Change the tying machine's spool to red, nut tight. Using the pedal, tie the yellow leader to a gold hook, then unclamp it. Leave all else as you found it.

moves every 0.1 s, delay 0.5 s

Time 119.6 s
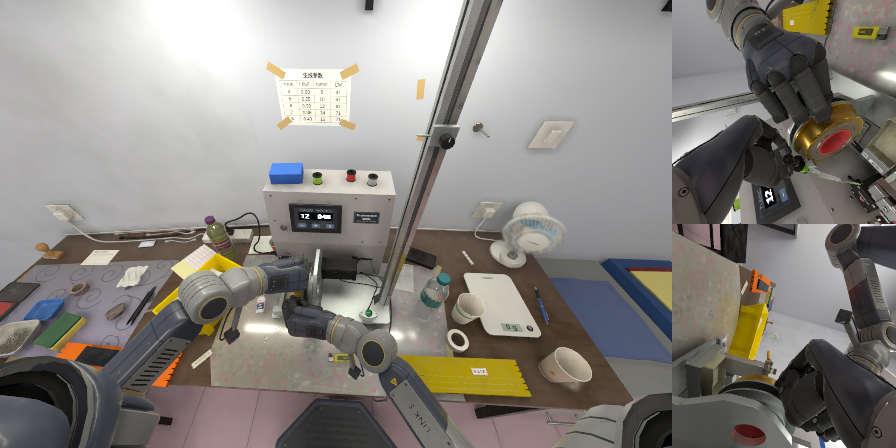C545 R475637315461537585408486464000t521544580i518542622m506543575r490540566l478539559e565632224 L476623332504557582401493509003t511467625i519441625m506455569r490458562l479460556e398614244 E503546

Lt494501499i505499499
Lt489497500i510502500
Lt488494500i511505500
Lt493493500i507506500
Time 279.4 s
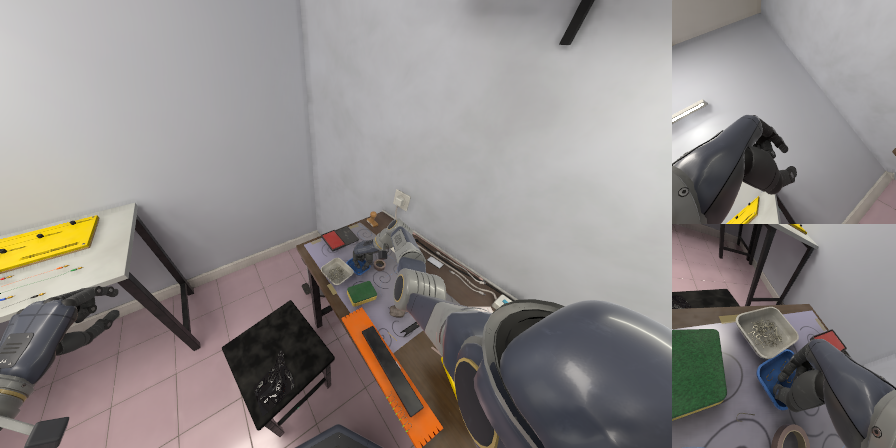C541 R526682393498599490408502539000t516536624i516556624m506544570r490541562l479540556e546610319 L397595302495565576504576436012t515473624i515434625m506456574r490460566l479461560e434633201 E477541

Ri500498499m500500497r499500498
R501504497l500501498
Rr500501498
R501503497
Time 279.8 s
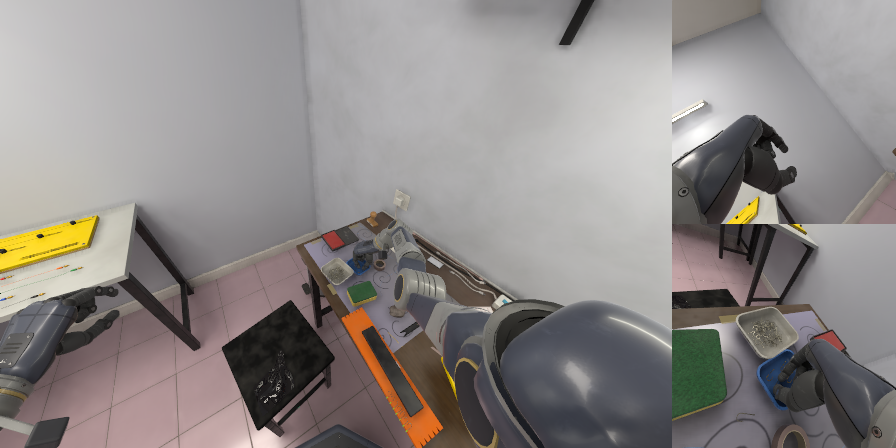C541 R526682393498599490408502539000t516536624i516556624m506544570r490541562l479540556e546610319 L397595302495564576504576436012t515473624i515434625m506456574r490460566l479461560e434633201 E477541

hold
hold
hold
hold
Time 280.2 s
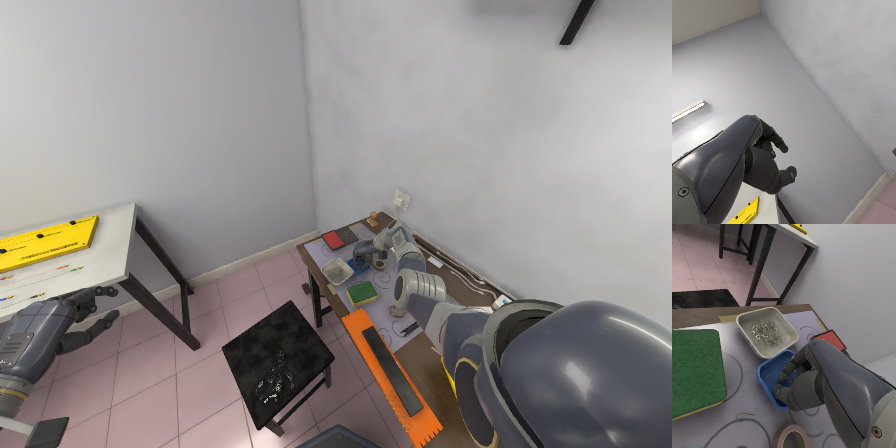C541 R526682393498599490408502539000t515537624i516557624m506544567r490541560l479540554e546610319 L397595302495565576504576436012t515473624i515434625m506456574r490460566l479461560e434633201 E477541

hold
R500500498
R500501498
R500499498t500503499i500498500
R501497497t500502499r500500501l500500501
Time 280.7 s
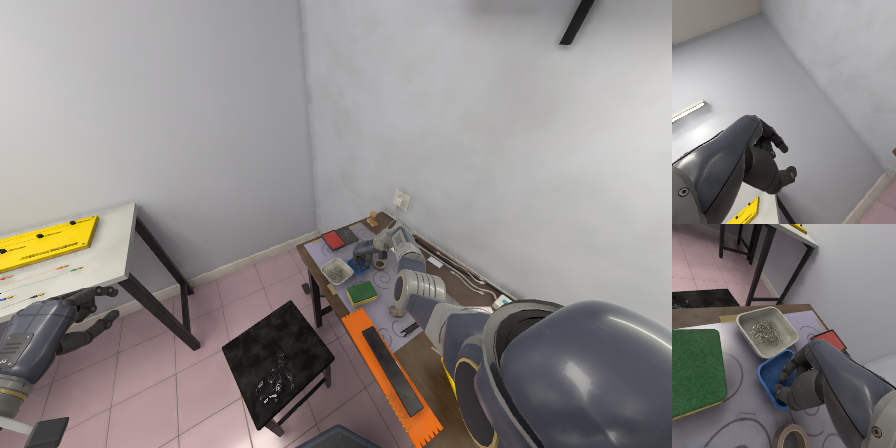C541 R526682393498599490408502539000t515537624i516557624m506544567r490542559l479541553e546610318 L397595302495565576504576436012t515473624i515434625m506456574r490460566l479461560e434633201 E477541

R500494498m500500501
R500491499
R500489499
R500488498
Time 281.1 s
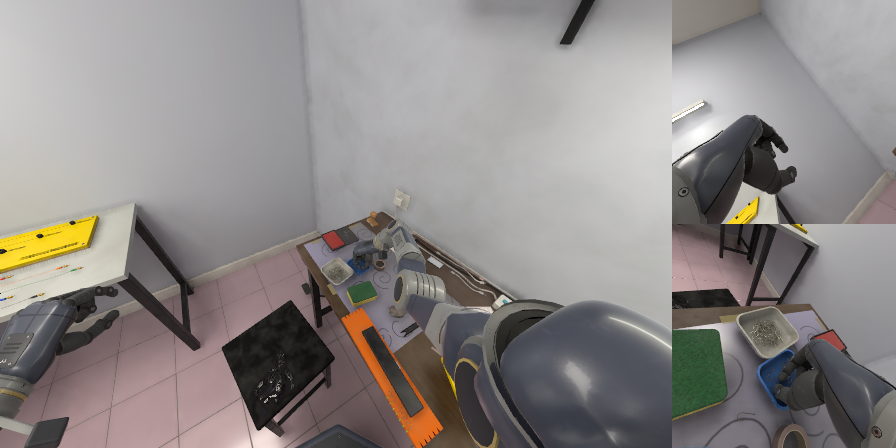C541 R526682393498599489408503539000t515537624i516557624m506544567r490542559l479541553e546610318 L397595302495565576504576436012t515473624i515434625m506456574r490460566l479461560e434633201 E477541

R500487499
R500488499
R500492499
hold
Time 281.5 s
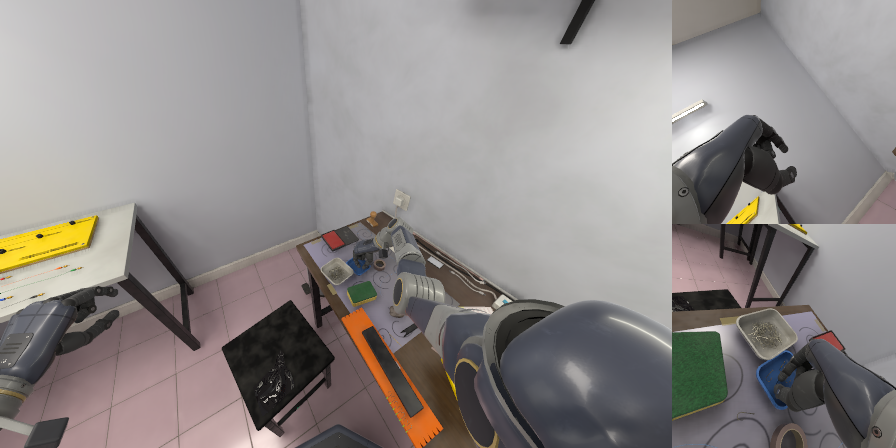C541 R526680392499599489408503539000t515537624i516557625m506544568r490542560l478541554e546612317 L397595302495565576504576436012t515473624i515434625m506456574r490460566l479461560e434633201 E477541

hold
hold
R501483499
R500466498
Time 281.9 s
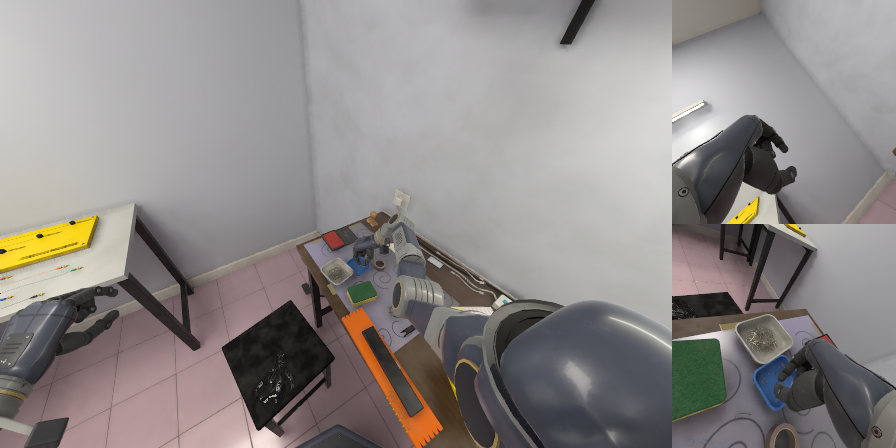C541 R526675392499599490408503538000t515537624i516557625m506544568r490542560l478541554e545613316 L397595302495565576504576436012t515473624i515434625m506456574r490460566l479461560e434633201 E477541

R495458494501501501500
R490458487501502502500
R483462479502503503500
R478467474504503505500
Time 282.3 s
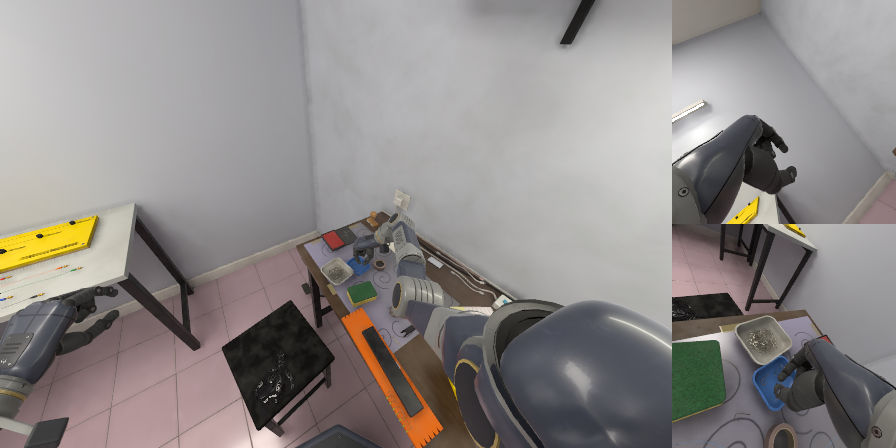C541 R526673392499599489408503538000t515537624i516557625m506544568r490542560l478541554e545613316 L397595302495565576504576436012t515473624i515434625m506456574r490460566l479461560e434633201 E477541

R475471470504504505500
R473473468504505505500
R472474468505504506500
R473474468505504506500
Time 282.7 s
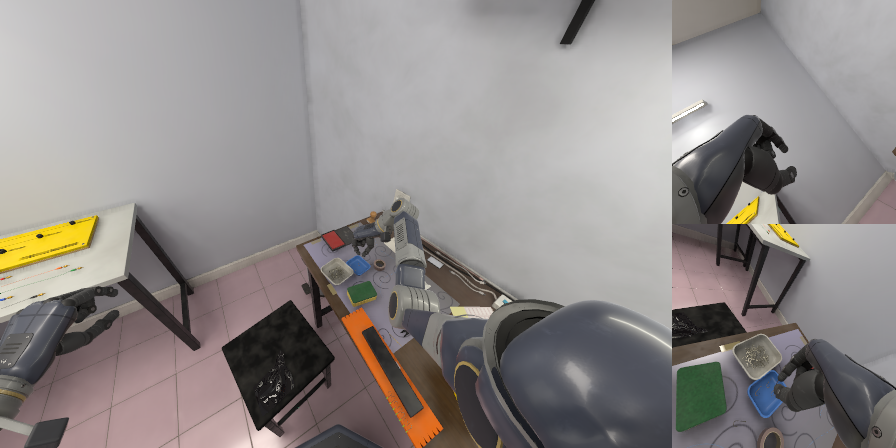C541 R523655389496600492409500541000t515537624i516557625m506544568r490542560l478541554e543616312 L397595302495565576504576436012t515473624i515434625m506456574r490460566l479461560e434633201 E477541

R474474468504504506500
R474475469504504506500
R473475469504505506500
R473474468505505506500
